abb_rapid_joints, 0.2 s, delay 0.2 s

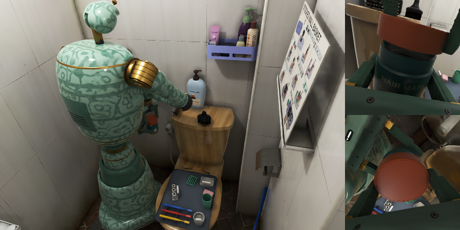R joints 47 17 -89 107 80 -119 -128, 283 -39 301, 0 -11 -99, 98 -20 2, 82. L joints -7 -2 -17 60 138 -65 52, 287 -42 238, 46 -89 0, -89 -46 -1, 76. Torso joints 325. Base. Camera -608 -885 1228, 64 49 -60, 56 -83 -7
T_ROB_R: MoveAbsJ [47.2,17.1,-89.4,107.3,80.3,-119.2,-128.2], vmax, fine, tool0;
T_ROB_R: g_MoveTo 81.5;
T_ROB_L: MoveAbsJ [-7.2,-2.4,-17.3,60.3,137.6,-65.4,52.3], vmax, fine, tool0;
T_ROB_L: g_MoveTo 76.0;
Set_torso [325.1];
Set_base [0.0,0.0,0.0];

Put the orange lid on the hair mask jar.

T_ROB_R: MoveAbsJ [45.5,16.4,-87.8,104.6,80.5,-119.3,-122.1], vmax, fine, tool0;
T_ROB_R: g_MoveTo 71.6;
T_ROB_L: MoveAbsJ [-7.1,-2.5,-17.3,60.1,137.7,-65.6,52.3], vmax, fine, tool0;
T_ROB_L: g_MoveTo 65.9;
